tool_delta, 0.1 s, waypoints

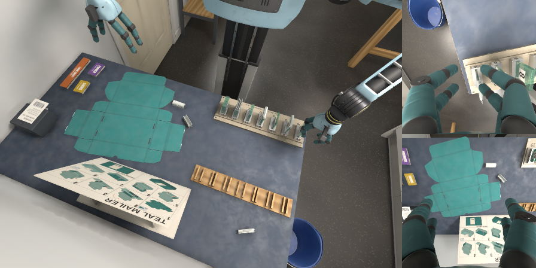R -252 420 524, 0 100 0, 94 0 -35, 112, tips 19 -66 131, 19 66 131, -19 66 131, -19 -66 131. L 459 697 336, 0 100 0, -83 0 55, 34, tips 19 25 131, 19 -25 131, -19 -26 131, -19 25 131. Base. Camera 830, 2 90 43, 100 -2 0

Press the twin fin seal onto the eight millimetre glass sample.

R500500500i500500500m500500500 L587456527501500539499t500499500i500500500m500501501r500500500 B500500500
